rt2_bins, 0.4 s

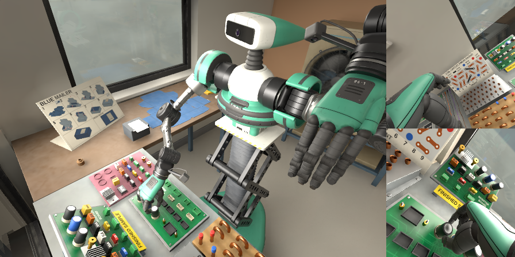R 531 -27 52, 1 0 -100, 100 3 1, 17, tips 15 25 124, 15 70 125, 7 44 68, -10 41 61, -22 40 55. L 439 388 539, 0 0 -100, -100 0 0, 96, tips 15 12 123, 21 -106 124, 4 -106 125, -13 -107 122, -28 -104 102. Base. Camera 775 449 783, -56 -60 -57, -73 69 0

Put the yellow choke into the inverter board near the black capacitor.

0 133 98 142 128 128 174 197 128 126 128 128 130 128 128 128 131 128 128 130 128 128 130 128 128 128 128 128 128 0 128 128 128 128 128 128 128 128 128 128 128 128 128 128 128 128 128 128
